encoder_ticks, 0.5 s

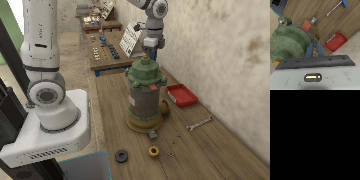R joints -9 10 110 1 60 -127, 501 69 294, -1 1 -100, 70 72 0, 14. Torso joints 434. Base. Camera 260 -515 582, 21 79 -58, 96 -26 -2
1949,2165,3300,2054,2730,600,14,434,0,0,2048

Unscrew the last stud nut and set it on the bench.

1949,2165,3301,2051,2729,110,29,434,0,0,2048
